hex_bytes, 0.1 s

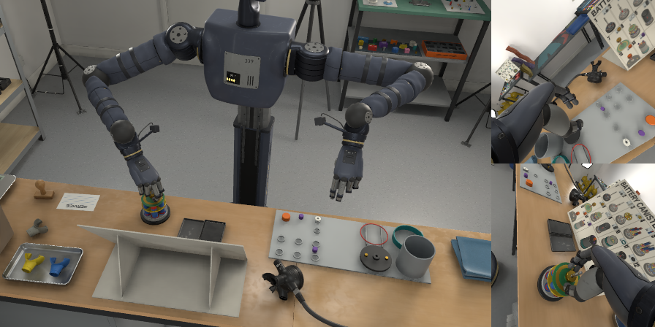R -271 1011 996, -1 100 1, 68 1 -74, 30, tips 15 24 124, 24 69 125, 6 69 125, -10 40 66, -21 39 60. L 290 878 890, 0 100 0, 27 0 96, 31, tips 15 -24 125, 24 -70 126, 6 -70 125, -10 -40 66, -21 -39 59. Base. Camera 1112, 2 66 75, 100 -3 0

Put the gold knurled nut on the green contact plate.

8008008007FD8085BAAF2800800800800800800800800800800800800800800800800800800800800800AEF800800800800800800800800800800800800800800800800800800
